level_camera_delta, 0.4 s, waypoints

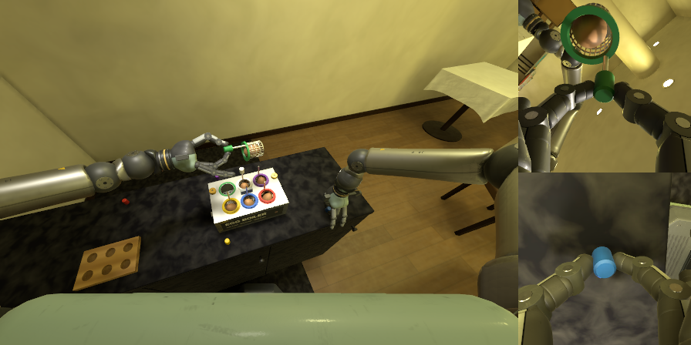R 311 706 350, 2 100 0, 22 0 -98, 13, tips 0 -17 144, 23 78 145, 0 14 147, -23 78 145. L -106 371 382, 94 7 33, -17 -74 65, 11, tips 0 15 144, 23 -83 143, 0 -14 145, -23 -77 146. Base. Head 0 52. Camera 1613, 0 79 62, 100 0 0

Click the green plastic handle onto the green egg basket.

R500500500500500500487t500511496i500501500m500482492r500500500 L492505519418501467489t500469481i500500500m500546465r500500500 B500500500 E500500
